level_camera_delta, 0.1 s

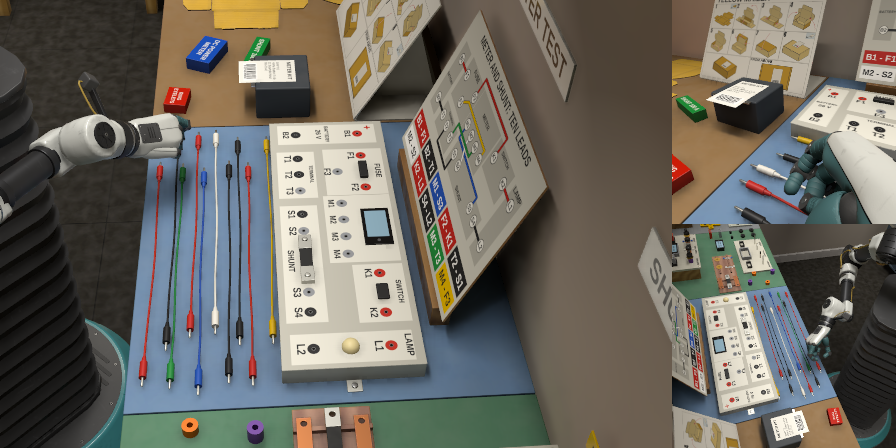R -285 1050 1308, -7 76 65, 95 -14 27, 17, tips 17 23 107, 18 66 108, 6 43 75, -10 40 66, -21 39 60. Base. Camera 1131, 2 69 72, 100 -3 0

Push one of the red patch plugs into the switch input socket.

R497511490497504502492t501508500i500498500m500500500r500500501l500500500 B500500500
